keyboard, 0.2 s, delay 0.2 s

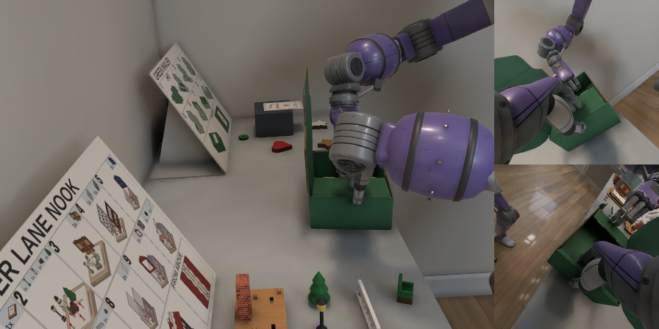R 201 462 1004, -6 98 20, -2 20 -98, 4, tips 17 40 124, 23 61 125, 6 59 123, -11 43 54. L 174 411 787, 3 96 28, -14 28 -95, 29, tips 15 -25 124, 24 -68 125, 7 -69 125, -10 -40 66. Base. Camera 1273, -3 40 92, 100 7 0

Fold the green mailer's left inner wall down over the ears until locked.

R> x4 L> f9 s1 k2 q1 j7
